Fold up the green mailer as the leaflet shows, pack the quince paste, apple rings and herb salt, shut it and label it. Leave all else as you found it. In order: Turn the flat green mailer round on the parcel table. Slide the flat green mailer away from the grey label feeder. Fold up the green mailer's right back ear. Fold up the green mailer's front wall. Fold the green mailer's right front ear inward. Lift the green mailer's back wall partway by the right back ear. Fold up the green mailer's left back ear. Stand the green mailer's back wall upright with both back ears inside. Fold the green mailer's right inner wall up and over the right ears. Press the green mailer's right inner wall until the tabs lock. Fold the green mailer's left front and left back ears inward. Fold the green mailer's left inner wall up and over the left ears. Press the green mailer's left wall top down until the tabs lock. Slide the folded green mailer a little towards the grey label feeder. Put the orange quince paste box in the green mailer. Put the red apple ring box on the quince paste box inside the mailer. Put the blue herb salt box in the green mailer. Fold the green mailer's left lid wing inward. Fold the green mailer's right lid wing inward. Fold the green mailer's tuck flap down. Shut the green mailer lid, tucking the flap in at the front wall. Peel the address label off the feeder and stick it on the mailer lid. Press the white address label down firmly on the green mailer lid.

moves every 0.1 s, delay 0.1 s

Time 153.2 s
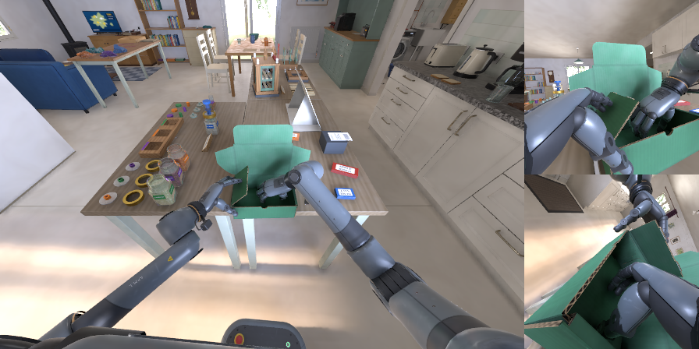C545 R511647358493596529400495494059t515504623i526579624m506581624r484581621e576613271 L478629346560572534494546412096t517513622i529393623m506392625r482393621e397609236 E504545

Rt505503500i501507501 L511503505496502520500i500501500m500501500
Rt505505500i501507501 L511504503496500520500i500501501e496494529
Rt506506501i501507501 L510505503495499519500m500502500e501497529
R501515500t506507501 L509505503495499518500
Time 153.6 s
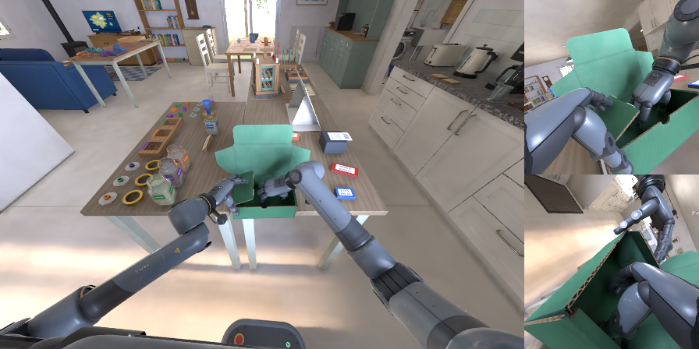C545 R512647358493596529400494494058t515506623i527581625m506581624r484581621e576613271 L481630347537588530482538409096t517513622i529393623m506392624r482393621e395606248 E504545

Rt506508501 L505504503496500512500
Rt506508500 L502503503498501505500m500503501
Rt507509500
Rt507510500
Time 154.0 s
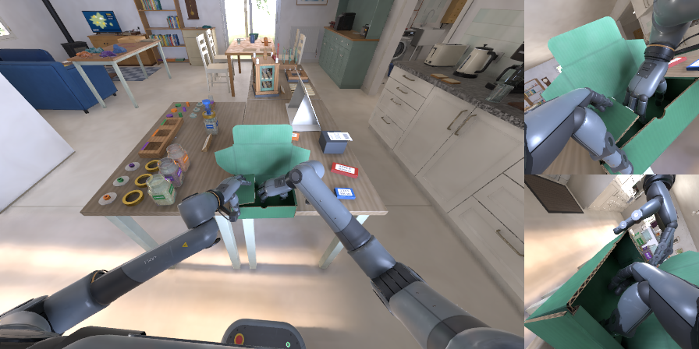C545 R512647358493596529400495494057t516507623i527582625m506581624r484581621e576613271 L482631347527592527478534408096t517513622i529394624m506392624r482393621e396605254 E504545

Rt507511500
Rt507512500 L502504504497501504500m500503501
L505506505494502510500
Rt507513500 L506506506493502512500
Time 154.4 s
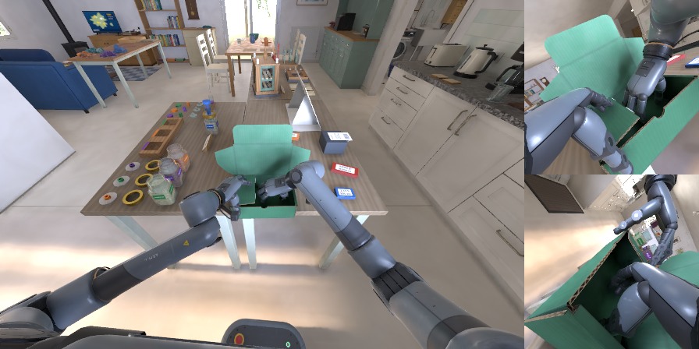C545 R512647358493596529400495494056t516509623i527582625m506581624r484581621e576613272 L483632347521595524475529408096t517513622i529394624m506393625r482393621e396605259 E504545

Ri500504500 L505506507493502512500
Rt506512500 L505508506494501513500
L506510505495500513500
Ri500503500 L506514505495499511500
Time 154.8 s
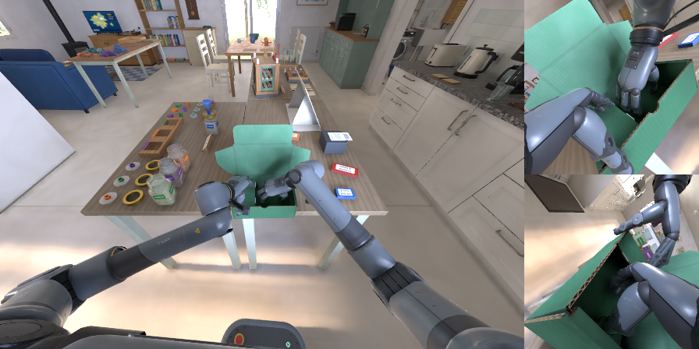C545 R512646358494596529400496494053t518512624i527583625m506581624r484581621e576613272 L485634348503599516469516406096t517514621i529394624m506394625r482392621e401603270 E504545

Rt505511499i500502500 L505517505496499510500r500501500
L504519503498498507500m500499500
Ri500501500 L503522501499497503500
R498517500 L502523499498496500500t501496501m500498499r500505501
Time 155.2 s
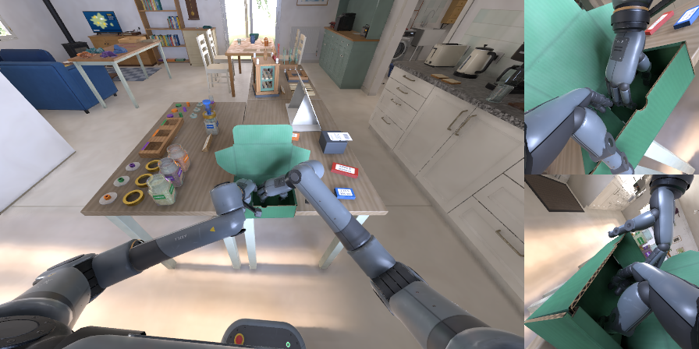C545 R512647358494596529400496494053t518513623i527583625m506581624r484581621e576613272 L487639348493599514470511405096t517515621i529394624m506394625r482390620e405605274 E504545

R498519500t504510500i500499500 L501522497496495498500
Ri500499500 L500523494494493495500t501496501r501506501
Rm500503500 L500521493493493493500t500498501
Ri500499500 L496513497495494496500t500501500r500504502
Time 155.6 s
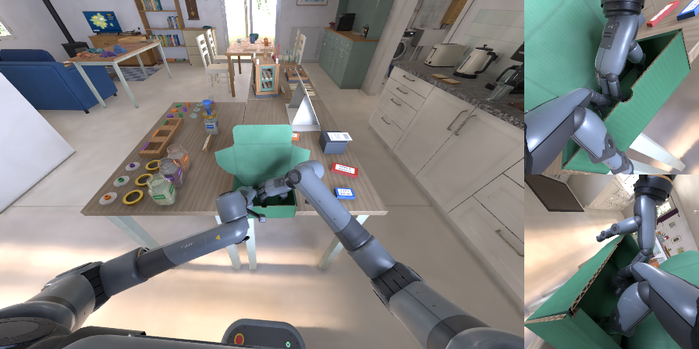C545 R512647358495596529400496495053t517512624i527583624m506581624r484581621e576613272 L488647344497600508480507402096t518511622i529394624m506393624r482393620e407609269 E504545

Ri500499500 L492506501498496501500r500503502e498499499
Ri500499501 L491503503499497503500t499502499e498497502
Ri500498501 L490503504500497504500
Rt504511500 L488503503500497505500
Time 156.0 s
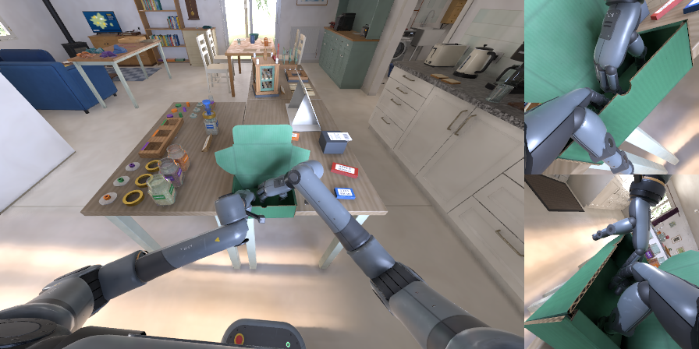C545 R511647358494596529400496494053t517513624i527584625m506581624r484581621e576613272 L485648344494600507483506402096t517513622i529394624m506393624r482394622e407609269 E504545

Rt504510500 L487503503500498505500
Rt504508500i499494500 L486503504500498504500
Rt504505500i499492500 L485502505500497503500r500502500
Rt505502500i499491499 L485501505500497502500
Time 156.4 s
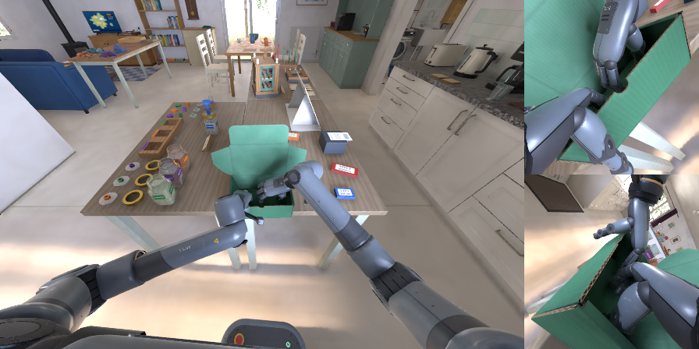C545 R511647358493595529400495494047t516521623i527586625m506581624r484581621e576613271 L482648343489599507482505402096t517513621i529394624m506393624r482395622e405608269 E504545

Rt505499500i499490499 L486501504500497502500r500501500
Rt505496501i499490499 L488502504t500499501
Rt505493502i499491500 L492502504r500501500
Rt505491502 Lr500501500
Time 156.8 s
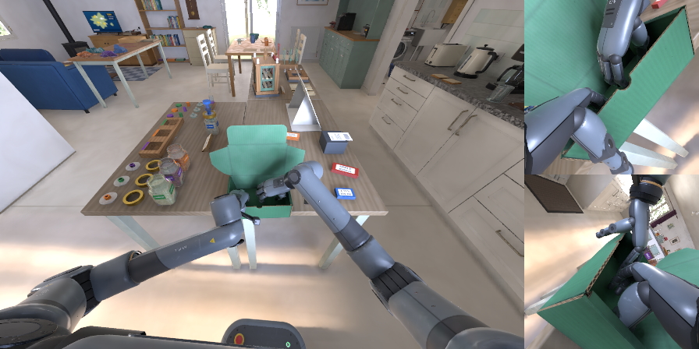C545 R511647358493595529400494494042t516523622i527582624m506581624r484581621e576613271 L480648343488599507482505402096t517514622i529394624m506393624r482394621e404607268 E504545

R505518500t505489502 Lr500501500
R505519500t506488502 L496501505r500501500
Rt506486501 Lr500500501
Rt506484501
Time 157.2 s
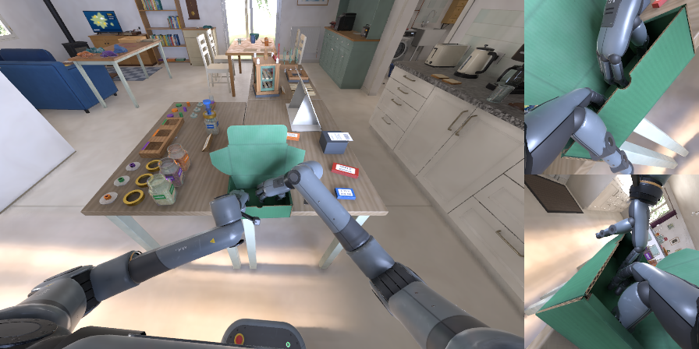C545 R510647358493595529400494494043t516521623i527580625m506581624r484581621e576614271 L480648343488599507482505402096t517513622i529394624m506393624r482394621e405607268 E504545

Rt506483501 L498502503500497497500
R507519500t506482501 L501503501499496494500r500499499
Rt506481501i500496500 L498503501499496497500t501500500
Rt507480501i500497500 L494503502499497501500
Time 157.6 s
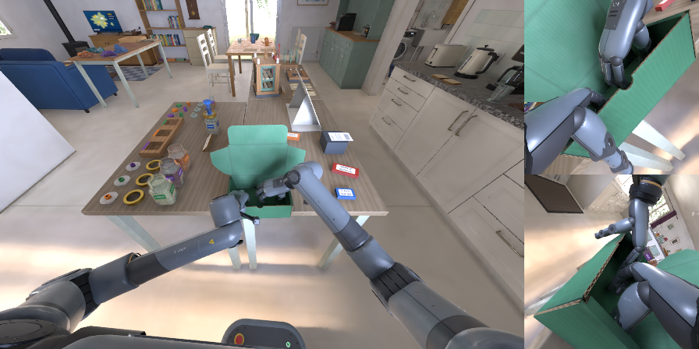C545 R511647358493595529400494494044t516519623i526578624m506581624r484581621e576614271 L481648343493599507484506401096t517512622i529394624m506393624r482391620e405608267 E504545

Rt507479501i500498501 L491503503500498504500t500501500r500502501
Rt507477500i500499500 L487502503500498504500r500503501
Rt507476500i500499500 L485501504500497503500r500504501
Rt507477500 L485501504
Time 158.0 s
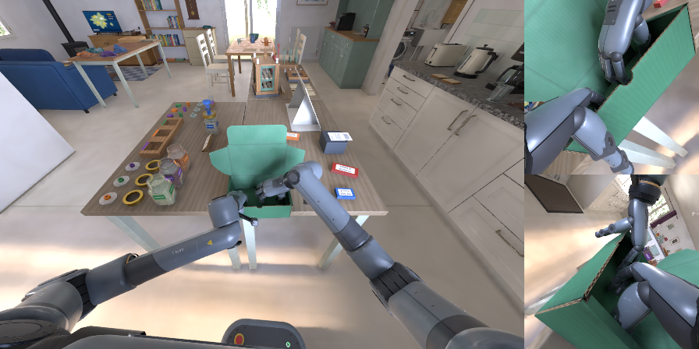C545 R510647358493595529400495494047t517517623i526579625m506581624r484581621e576613271 L478648342489599507483505402096t517513622i529394624m506393624r482391620e403607267 E504545

R506519501t507478499i500499500 L489501503r500504501
Rt507479499 L490501504
Rt507485499i500499500
Rt507491499i500499500
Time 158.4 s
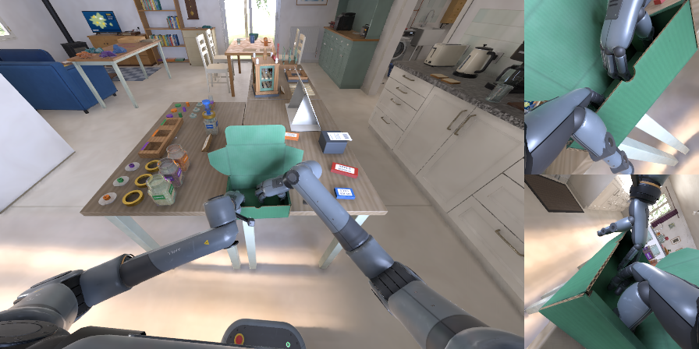C545 R510647358494595529400495494060t517503624i526579625m506581624r484581621e576613272 L476648342488599507483505402096t517513622i529394624m506393624r482392621e401606266 E504545

Rt507495499
Rt506498500i500501501 Lr500504501
Rt506500500 L494501504
Rt506502500i500502501 L502500503
Rt506503500 L510498502500496498500e508504506
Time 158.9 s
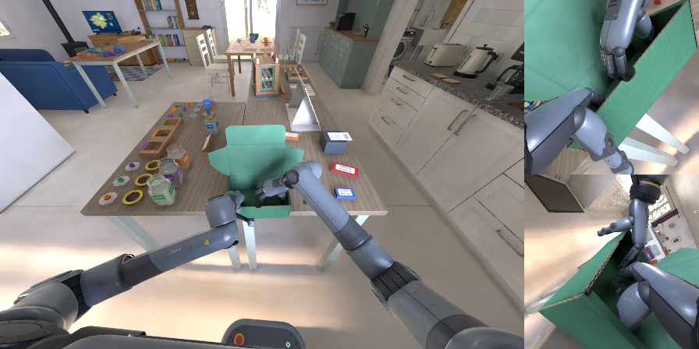C545 R510647358494596529400495494061t517503624i526579625m506581624r484581621e576613272 L476648342487599507483505402096t517513622i529394624m506393624r482392621e402607266 E504545

R506518501t506506500 L511485506500498497500r500504502
R506516501t505508500i500503500 L507471512500501496500t500498500i500501500m500502500r500502500
R506515501t505510500 L500464511498506496500t500496502i500502501r500500499
R506515500t505512499i500504500 L492464506497511497500t500495502m500503501
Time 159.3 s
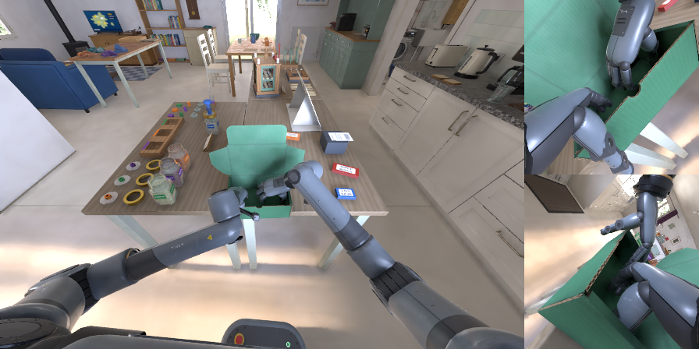C545 R511647358494596529400495494061t517502623i526579624m506581624r484581621e576613271 L479640344492599507483505402096t517512622i529396624m506394624r482397622e402604270 E504545

R506515500t505514500 L486466501497517497500t500495502r500502500
Rt505513499 L483471498496521497500t500495501i500502500m500503500r500502500
Rt504512499i500503501 L485482502497522498500i499506500m500504499r500505500
Ri500503501 L490493509498521499500t499494500i499508501m500506500r501506500
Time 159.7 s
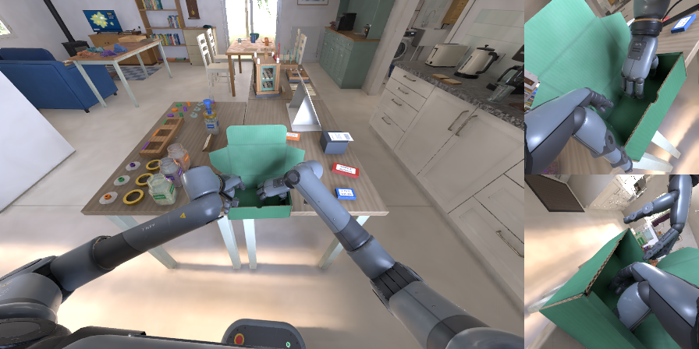C545 R511647358495596529400496494053t518511623i527581624m506581624r484581621e577613271 L473626344497600503458502409091t517506624i529399625m506397625r483399621e392593268 E504545

Rt503507500 L491499513498520499500t499496500i500505500m500509500r501510500
Rt502504500 L492500513498520499500t500495500i499506500r501506500
L491500513498521499500t500492500i499510500m500510500r501509500
R503515500t501500500 L491500513499521500500t500498500i500501500m500501500r500503500
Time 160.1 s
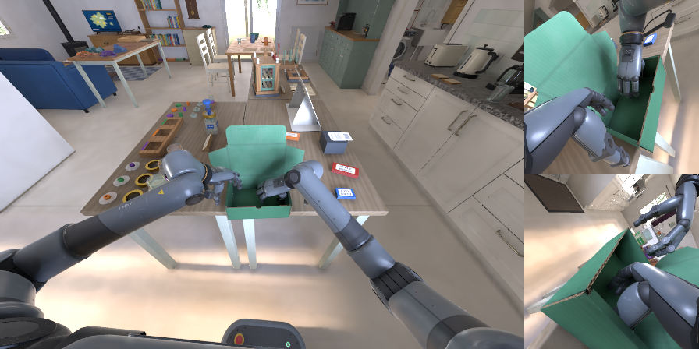C545 R511646358494596529400496494046t519518623i527582625m506581624r484581621e577613271 L469624348499600501432501427076t517500624i528408625m506407625r483408621e388585270 E504545

Rt501498500 L492500514499522500500t500486500i500506500m500504500r500504500
Rt500497500 L493500513499523500500t500499500i500503500m500504500r500503500
Rt500496501i500502500 L493501512499526501500t500495499i499509499m500510500r501509500
Rt499496501i500502500 L494502511499528502500t500494499i499511500m500512500r501512500
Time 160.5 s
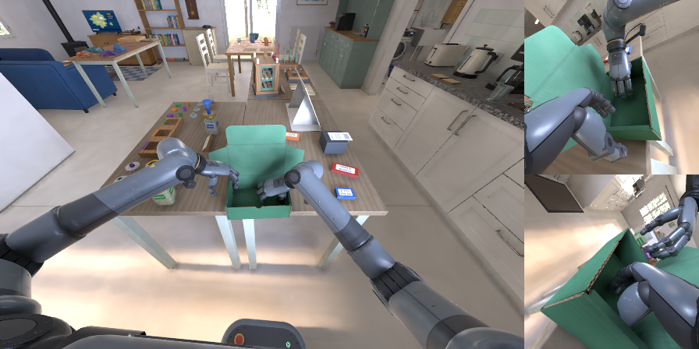C545 R511646358494596528400495495047t519518623i527581625m506581624r484581621e576613271 L465624353500600500411500454062t517491624i527414625m506413625r484414621e389581276 E504545

Rt499495501 L495503511499529502500t500491500i499511500m500512500r501512500
Rt499494501 L495503511499528502500t500489500i499511500m500512500r501510500
Rt499493501 L497503508499519501500t500490500i499505500m500505500r500505500
Rt499492501i500500501 Lt500498500r500503500
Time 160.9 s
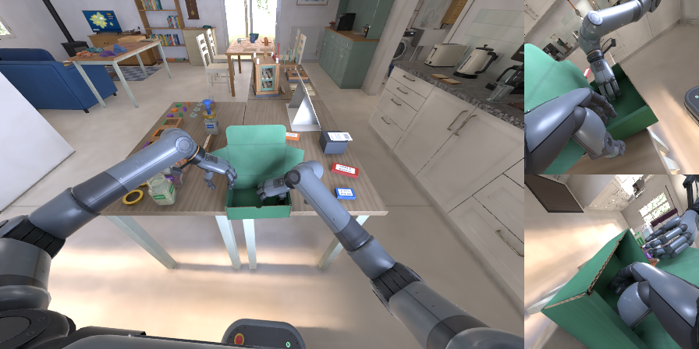C545 R511647358494596528400495495047t518518623i527582625m506581624r484581621e576613271 L463624356497600500400497493037t517481624i526428625m506428625r485428621e394580284 E504545

Rt499491501 Lt501490498i499508499m500505499
L500501503t500499500i500502500m500502500r500501500
Rt499490501 L500502503t500496500i500502500
Rt498490501i500501500 L501507503t499502500i500497500
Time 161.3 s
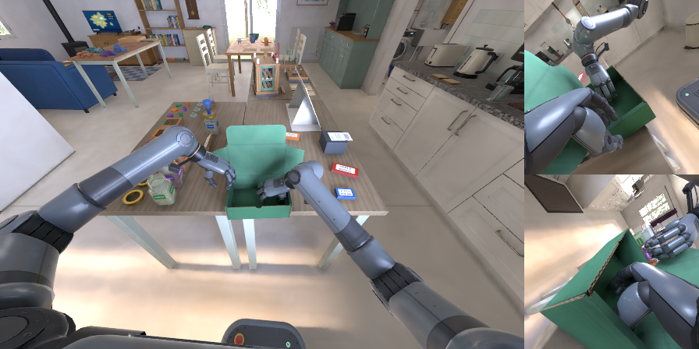C545 R511646358493596528400495495048t518517623i527581625m506581624r484581621e577613271 L463624356497600500400497496026t517474623i525433624m506431624r485430621e394580284 E504545

Rt498489501i500501499 L502513503t500501500
Rt498488500 L502514503t500501500i500499500
L501511503
R506515503t499488500 L501510503
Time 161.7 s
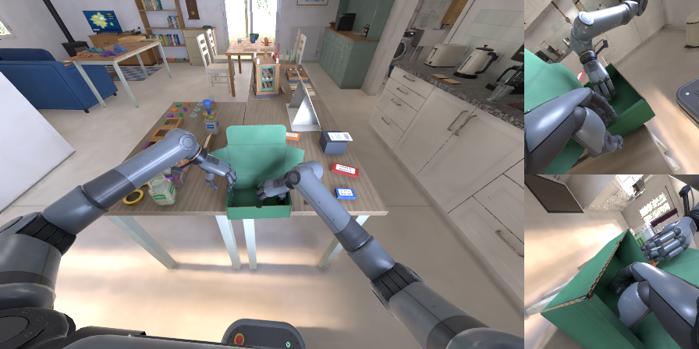C545 R511647358494596528400495495048t517516623i527581625m506581624r484581621e577614271 L463627357497600500400497495029t517476623i526431624m506430625r485430621e395582284 E504545

Rt500487500 L501513503
L500515503i500498501
L499517503
L499517503i500496501
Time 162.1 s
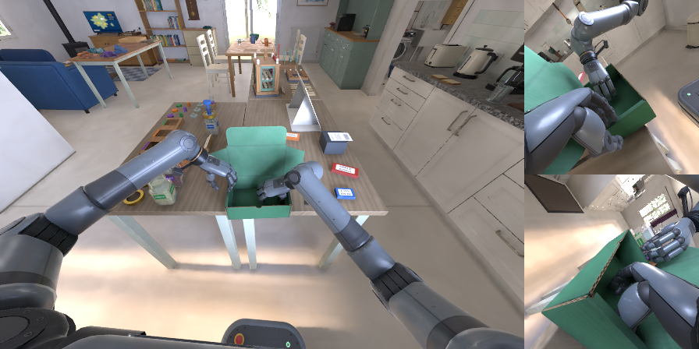C545 R511647358494596529400495494053t515512623i527582624m506581624r484581621e576614272 L464628357499600500400499496027t517476623i525433624m506432624r485430621e395583285 E504545

Rt502492500 Li500495502
Lm500497501
Rt503495501i500499501 Li501494502
Rt504496501 Li501493502m500496502
Rt504497501 Lm500496502
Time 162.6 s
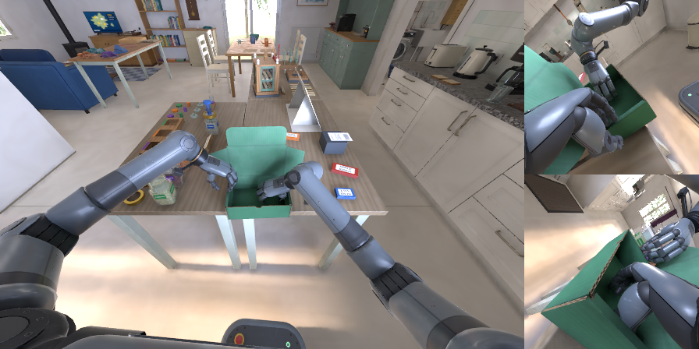C545 R511647358493596529400495494056t515509624i527582625m506581624r484581621e576614272 L464628357499600500400499496027t517476623i525434624m506432624r485430621e395583285 E504545

R504514503t505497500 L498515503i501492503
R501510504t505498500 L498507502i501491503m500495502
R497504504 L500498500t500501500i501490502m500495502
R494499504t505499500 L508500491500500500500i501491501m500496501
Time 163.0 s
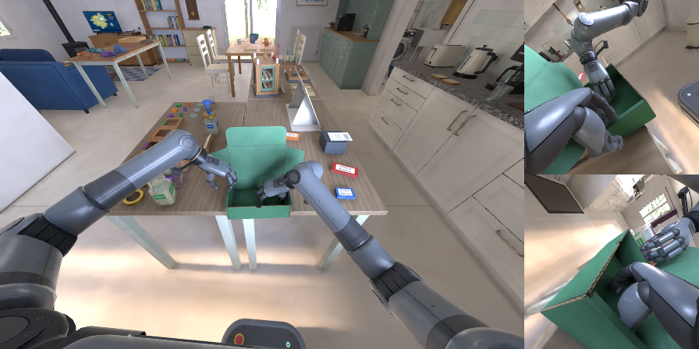C545 R510646358494596528400495494057t517508624i527581625m506581624r484581621e576613271 L464627356498600499400498495032t517476623i526427626m506428625r485430621e395582283 E504545

R492492503t504502500i500499500 L515505481501500498500t500498500i500503499m500502500r500502500
R493479501t501504500i500500499 L511517483t500496500i499509499m500503499
R495467499t498504500 L504528493500500499500t500499500i499506499m500504499
R498459500t497503500i500501500 L501524499t500496500i499507499m500507499r500505500
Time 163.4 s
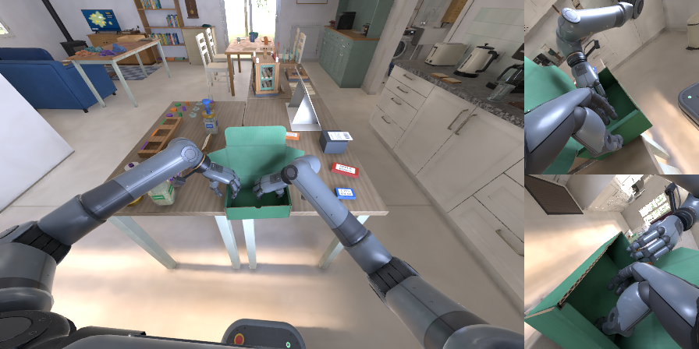C545 R508640358494596527400495494055t520509624i527580625m506581624r484581621e575612273 L468632350500600500400500495028t517474623i526431625m506429625r485431621e393584280 E504545

R500456501t497500500i500503500m500502500r500503500 Li499506499
R507459495 Lm500505500r500505500
R515466487t499498500i500503500m500503500r500503500e508498498 L500500500t500497500i500504500m500505500r500505500
R523474479t500496500i500505500m500505500r500505500 L500500504t500497500i500503500m500505500r500505500
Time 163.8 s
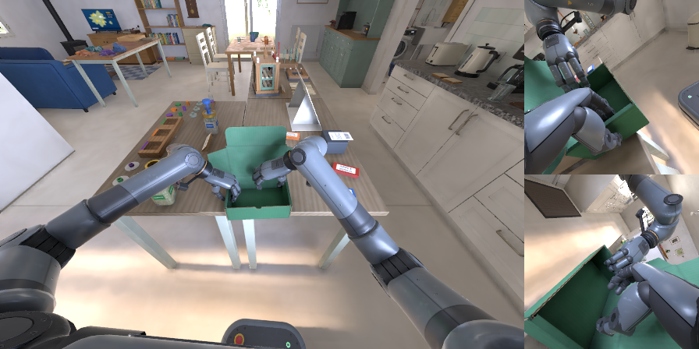C545 R510621355494596527400495494057t517510624i527583624m506583624r484583621e578609276 L468637350501600500400501495017t517471623i525437624m506437625r486438621e394586279 E504545

R530481473t500498500i500502500m500502500r500502500 L500500510500501500500t500496500i500504500m500505500r500505500
R535485470t500493500i501506500m500506500r499507500 L499500517500502500500t500496500i500504500m500505500r500505500
R533486471m500505500 L499500522t500496500i500504500m500505500r501506500
R521491481 L498500523500502501500t500496500i500504500m500505500r501506500
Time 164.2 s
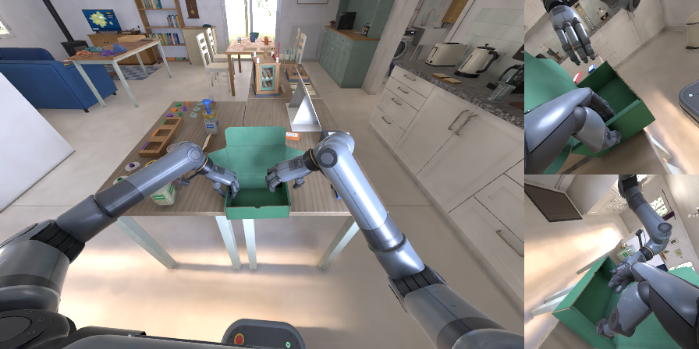C545 R523613343493596528400495494069t517504624i527589625m506590624r484590621e587611267 L467637357501600500400501497009t517468624i524442624m506443625r487443622e398587284 E504545

R508497493i500502500 L498500523500502500500t500501500i500504500m500500499r500501499
L498501520i500504500
L499501515501501500500t500497500i500500499m500502500r500502499
L499500508t500498500i500499500m500501501r500501501
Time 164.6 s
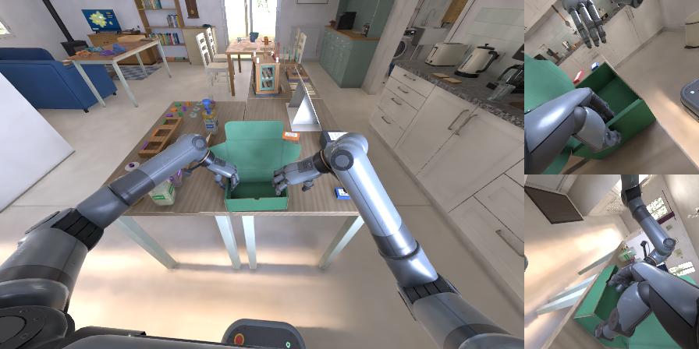C545 R526612341494596527400495494072t517502624i528591625m506591624r483592621e588611265 L467637365501600500400501500008t517469624i524445625m506444624r487445621e404586289 E504545

R500500499 L500500502t500499500m500500501r500500501
Lt500501500i500498500m500498500r500498501
Lt500502500i500498500m500497500r500497500
Lt500503500i500497500m500497500r500497500
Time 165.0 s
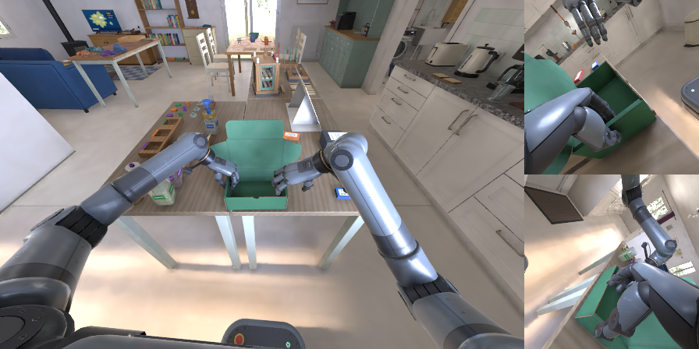C545 R526612341494596527400495494072t517502624i528591625m506591624r483592621e588611266 L467637366500600500400500500011t517470624i524442625m506443625r487443622e404586290 E504545

Lt500504500i501494500m500493500r499493500
L500500500t500508499i501489500m500488499r499492499
Lt500505499r499492499
Lm500494500r499492499
